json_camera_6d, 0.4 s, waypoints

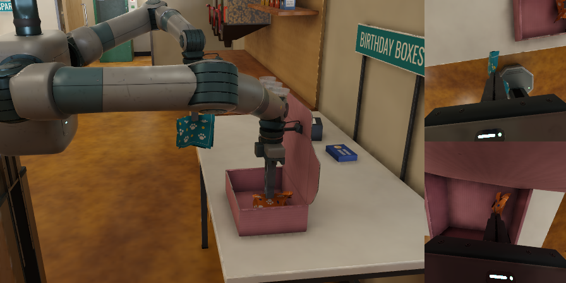R 168 152 1227, 1 94 35, 11 35 -93, 3. L -60 -86 1442, 1 93 36, 11 36 -93, 2. Base. Camera 1474, -1 -93 -36
{"right": {"position": [0.168, 0.152, 1.227], "rotation": [0.994, -0.045, 0.098, 0.108, 0.350, -0.931], "gripper": 0.003}, "left": {"position": [-0.060, -0.086, 1.442], "rotation": [0.994, -0.052, 0.096, 0.108, 0.359, -0.927], "gripper": 0.002}, "base": [0.000, 0.000, 0.000]}

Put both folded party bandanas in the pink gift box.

{"right": {"position": [0.161, 0.163, 1.293], "rotation": [0.994, -0.054, 0.095, 0.109, 0.355, -0.928], "gripper": 0.004}, "left": {"position": [-0.060, -0.086, 1.442], "rotation": [0.994, -0.052, 0.097, 0.109, 0.359, -0.927], "gripper": 0.003}, "base": [0.000, 0.000, 0.000]}
